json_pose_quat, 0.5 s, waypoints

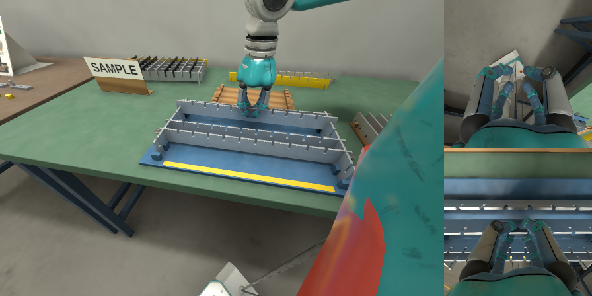R 336 -354 58, 0 0 -100, -99 17 0, 3, tips 0 -7 123, 7 0 123, 0 9 123, -9 0 122. L 381 374 165, 0 0 -100, 97 24 0, 27, tips 0 20 123, 20 0 123, 0 -20 123, -20 0 123. Base. Head -44 44. Camera 135 -57 270, 52 -50 -69, -70 -72 0
{"right": {"position": [0.336, -0.354, 0.058], "rotation": [0.000, -0.643, 0.766, 0.002], "gripper": 0.003, "thumb": [0.000, -0.007, 0.123], "index": [0.007, 0.000, 0.123], "middle": [0.000, 0.009, 0.123], "ring": [-0.009, 0.000, 0.122]}, "left": {"position": [0.381, 0.374, 0.165], "rotation": [0.001, 0.616, 0.787, -0.002], "gripper": 0.027, "thumb": [0.000, 0.020, 0.123], "index": [0.020, 0.000, 0.123], "middle": [0.000, -0.020, 0.123], "ring": [-0.020, 0.000, 0.123]}, "base": [0.000, 0.000, 0.000], "head": [-0.769, 0.767]}

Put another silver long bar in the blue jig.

{"right": {"position": [0.337, -0.352, 0.054], "rotation": [-0.008, -0.643, 0.766, 0.002], "gripper": 0.000, "thumb": [0.000, 0.012, 0.110], "index": [-0.019, 0.000, 0.102], "middle": [0.000, -0.018, 0.103], "ring": [0.016, 0.000, 0.104]}, "left": {"position": [0.381, 0.373, 0.165], "gripper": 0.028, "thumb": [0.000, 0.021, 0.123], "ring": [-0.020, 0.000, 0.124]}}
